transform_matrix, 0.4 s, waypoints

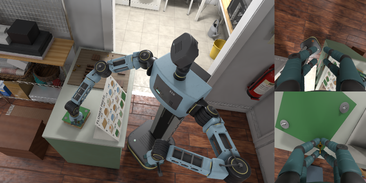R 557 -337 900, 0 0 -100, -89 47 0, 0, tips 18 -6 131, 19 7 131, -19 6 131, -19 -7 130. L 386 215 1152, -1 0 -100, 87 -50 -1, 15, tips 18 15 131, 19 -16 131, -19 -15 131, -19 16 131. Base. Camera 665 280 2142, -41 -38 -83, -77 63 9
right matrix: -0.465 -0.885 -0.002 0.557 -0.885 0.465 -0.002 -0.337 0.003 0.001 -1.000 0.900; gripper: 0.000; thumb: 0.018 -0.006 0.131; index: 0.019 0.007 0.131; middle: -0.019 0.006 0.131; ring: -0.019 -0.007 0.130
left matrix: 0.499 0.867 -0.006 0.386 0.867 -0.499 0.000 0.215 -0.003 -0.005 -1.000 1.152; gripper: 0.015; thumb: 0.018 0.015 0.131; index: 0.019 -0.016 0.131; middle: -0.019 -0.015 0.131; ring: -0.019 0.016 0.131
base: 0.000 0.000 0.000

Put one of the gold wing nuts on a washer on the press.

right matrix: -0.990 -0.140 -0.004 0.558 -0.140 0.990 0.000 -0.339 0.004 0.001 -1.000 0.899; thumb: 0.018 0.004 0.126; index: 0.020 -0.010 0.122; middle: -0.018 -0.009 0.123; ring: -0.018 0.006 0.124
left matrix: 0.499 0.867 -0.007 0.387 0.867 -0.499 0.000 0.214 -0.003 -0.006 -1.000 1.152; thumb: 0.018 0.016 0.131
